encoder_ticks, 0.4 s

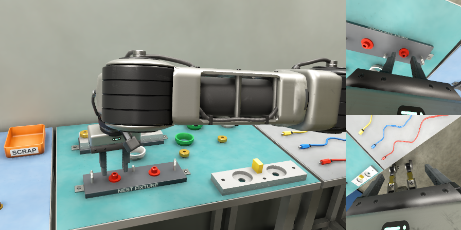R joints 118 34 -92 104 -64 98 -109, 388 -110 279, 0 0 -100, 0 -100 0, 110. L joints 73 117 -94 103 92 -61 9, 221 602 48, 15 6 -99, -41 91 0, 40. Torso joints 426. Base. Camera -422 438 491, 91 4 -41, 6 -100 4
3392,2436,999,3226,1319,3158,805,110,2884,3383,975,3215,3096,1358,2150,40,426,0,0,2048

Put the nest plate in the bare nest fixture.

3393,2436,999,3226,1320,3159,805,110,2900,3405,1060,3310,3125,1251,1952,40,426,0,0,2048
